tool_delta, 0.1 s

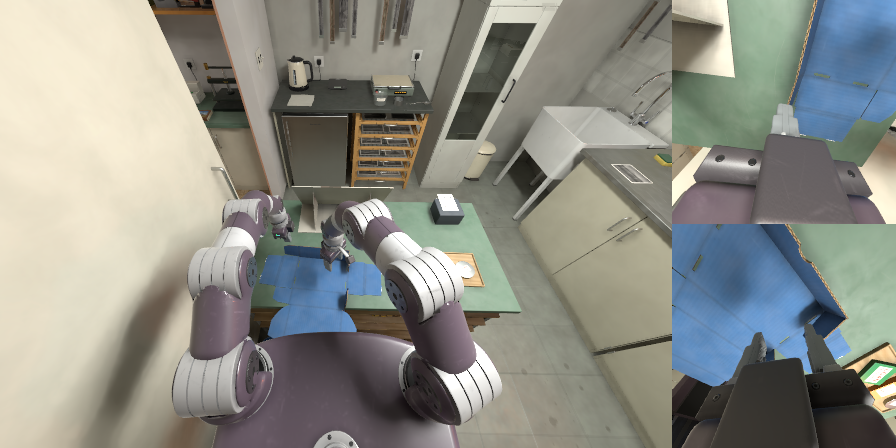R -8 815 452, 1 100 0, 62 0 79, 57. L -205 818 564, 7 100 6, -10 6 -99, 0. Base. Head 0 52. Camera 1791, 0 79 62, 100 0 0

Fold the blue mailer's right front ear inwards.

R526527499501504464500 L492495502502494500500 B500500500
